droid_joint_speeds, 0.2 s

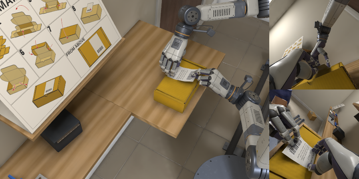R joints 32 32 -51 93 74 -67 -52, 464 -72 901, 0 2 -100, -1 100 2, 40, tips 15 19 124, 21 74 125, 4 75 125, -12 75 122, -27 77 109. L joints -5 0 -67 74 65 79 -62, 374 -75 913, 93 1 -37, -37 -12 -92, 0, tips 15 -40 123, 23 -49 125, 6 -52 124, -10 -43 56, -22 -42 51. Torso joints 842. Base. Camera 176 699 1809, 32 -52 -79, -85 -53 0

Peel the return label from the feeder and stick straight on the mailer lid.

[-0.01, -0.02, -0.01, -0.06, 0.01, 0.03, -0.05, 0.58, 0.000, 0.000, 0.000, 0.000, 0.000, 0.000, 0.000, 0.000, 0.000, 0.000, 0.000, 0.000, 0.000, 0.000, 0.000, 0.01, -0.01, 0.00, -0.01, 0.01, -0.01, 0.00, 1.00, -0.002, 0.008, 0.004, 0.000, 0.000, 0.000, 0.000, 0.000, 0.000, 0.000, 0.000, 0.000, 0.000, 0.000, 0.000, 0.000, 0.000, 0.000, 0.00]
